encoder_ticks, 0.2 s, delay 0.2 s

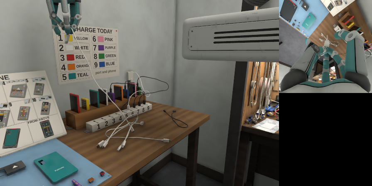R joints -23 28 88 0 65 123, 595 229 421, 0 -1 -100, -17 -99 1, 0, tips 0 2 140, 48 -16 147, 5 9 146, -5 11 148, -10 0 147. Torso joints 851. Base. Camera -32 560 354, 65 -72 -23, -74 -67 -1
1784,2362,3047,2044,2783,3450,0,0,2,140,48,-16,147,5,9,146,-5,11,148,-10,0,147,851,0,0,2048

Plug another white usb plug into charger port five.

1737,2427,2998,2047,2765,3495,2,0,17,127,48,-16,147,-4,-5,136,1,-4,138,5,1,139,851,0,0,2048
